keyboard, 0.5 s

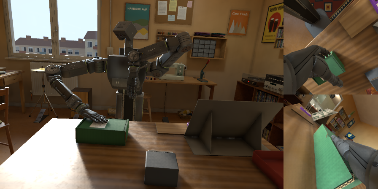R -228 461 1004, 36 91 -21, 79 -42 -44, 25, tips 47 87 63, 22 121 81, 3 130 85, -15 122 81, -34 104 70. L -23 253 1041, 5 56 -83, 9 -83 -55, 81, tips 12 11 103, 17 -89 104, 3 -90 105, -11 -90 102, -24 -88 86. Base. Camera 494, 1 25 97, 100 -6 0

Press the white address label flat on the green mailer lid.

R> a57 r57 w14 x1 index -1 -2 3 middle 0 1 -1
